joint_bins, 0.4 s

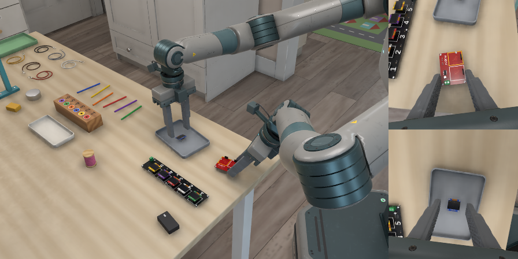R joints 71 -5 -61 50 -122 99 90, 721 60 800, -4 4 -100, -68 -73 0, 51. L joints 91 50 -121 136 -147 60 82, 528 192 784, 49 -20 -85, -39 -92 0, 49. Torso joints 638. Camera 502 1021 1581, 14 -77 -62, -99 -14 -4

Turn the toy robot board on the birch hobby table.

128 128 128 128 128 128 128 102 119 133 137 125 132 124 110 128 128
